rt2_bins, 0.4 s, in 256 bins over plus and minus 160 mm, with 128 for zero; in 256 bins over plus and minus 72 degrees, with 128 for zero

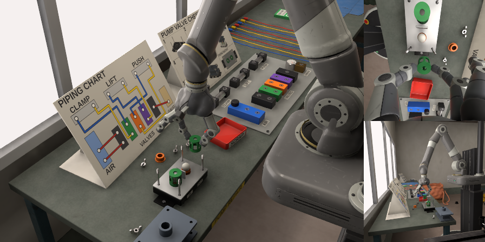R 429 -55 902, 0 0 -100, 100 -9 0, 33, tips 0 -30 176, 30 110 168, 0 26 178, -30 112 167. Camera 7 796 1671, 39 -70 -60, -88 -48 0

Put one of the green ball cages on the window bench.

0 130 98 80 128 128 128 224 128 128 128 128 128 128 128 128 128 128 128 128
